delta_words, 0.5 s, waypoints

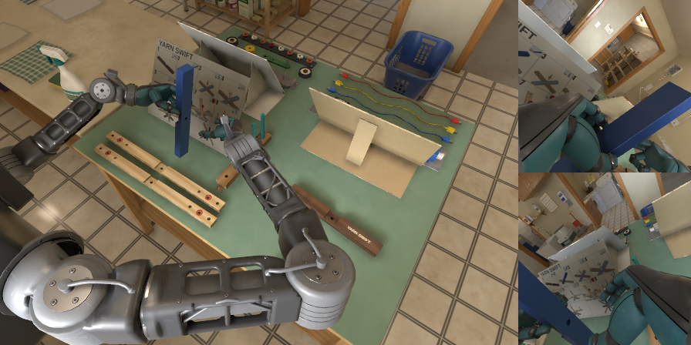R -136 679 626, -81 42 41, 55 30 78, 52, tips 15 13 124, 23 80 125, 6 80 125, -10 40 66. L -226 661 695, 79 17 -59, -57 -16 -81, 34, tips 15 -23 124, 23 -71 125, 6 -71 125, -11 -43 56. Base. Camera 1751, 0 82 57, 100 0 0

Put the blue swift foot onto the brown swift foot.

R right 1 tipaway 0 close 1t500500500i500500500m500500500r500500500 L right 22 up 13 near 13 tipnear 21 ccw 5 tipright 20 close 15t503465488i498519495m500518493r500500500
